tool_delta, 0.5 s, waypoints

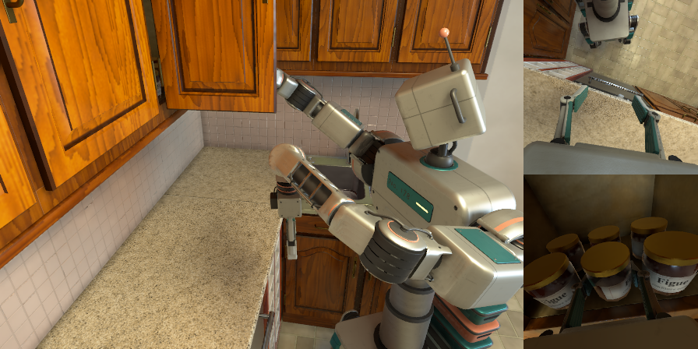R -349 288 1222, -92 35 17, 18 -1 98, 69. L 72 658 822, 6 100 2, -6 3 -100, 96. Camera 932, -1 47 88, 100 2 0

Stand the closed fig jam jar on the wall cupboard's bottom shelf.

R496500502500500500516 L500500500
